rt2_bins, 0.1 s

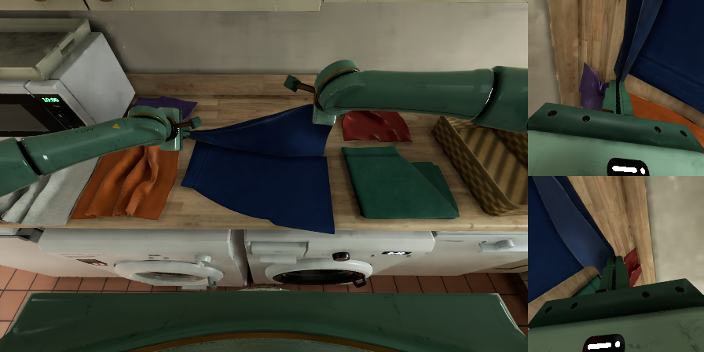R 583 -143 1137, 70 -5 -71, 71 -9 70, 2. L 598 249 1024, 68 -5 -73, -73 5 -68, 3. Base. Head 0 56. Camera 96 0 1521, 56 0 -83, 0 -100 0

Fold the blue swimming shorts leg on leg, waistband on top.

0 124 128 125 128 128 128 254 125 128 127 128 128 128 254 128 128 128 128 128
